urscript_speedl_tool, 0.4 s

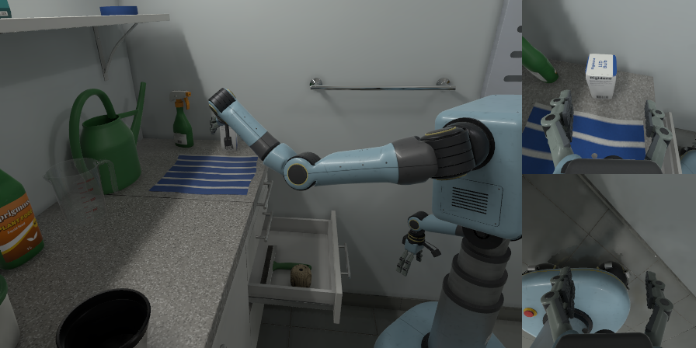R 607 997 1144, 0 100 0, 81 0 59, 104. L -120 380 1195, 0 60 80, 100 -1 1, 104. Camera 1360, -1 43 90, 100 3 0

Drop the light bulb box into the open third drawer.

speedl(in_tool([0.000, 0.000, 0.000, 0.00, 0.00, 0.00]), a=5) # right
rq_move(0) # right
speedl(in_tool([0.009, -0.025, 0.010, 0.01, 0.04, -0.01]), a=5) # left
rq_move(0) # left
